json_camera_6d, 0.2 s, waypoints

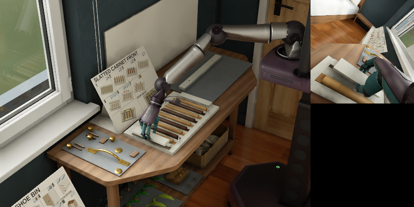R -20 145 2196, -1 85 53, -57 43 -70, 36, tips 15 22 124, 24 72 125, 6 72 125, -10 43 56, -22 42 51. Base. Camera 1382, -1 -83 -55
{"arm": {"position": [-0.020, 0.145, 2.196], "rotation": [0.824, 0.305, -0.477, -0.566, 0.430, -0.703], "gripper": 0.036, "thumb": [0.015, 0.022, 0.124], "index": [0.024, 0.072, 0.125], "middle": [0.006, 0.072, 0.125], "ring": [-0.010, 0.043, 0.056], "little": [-0.022, 0.042, 0.051]}, "base": [0.000, 0.000, 0.000]}

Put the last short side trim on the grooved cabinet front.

{"arm": {"position": [-0.019, 0.154, 2.202], "rotation": [0.834, 0.304, -0.460, -0.551, 0.448, -0.704], "gripper": 0.021, "thumb": [0.016, 0.032, 0.122], "index": [0.023, 0.067, 0.124], "middle": [0.006, 0.067, 0.124], "ring": [-0.010, 0.042, 0.056], "little": [-0.022, 0.042, 0.051]}, "base": [0.000, 0.000, 0.000]}
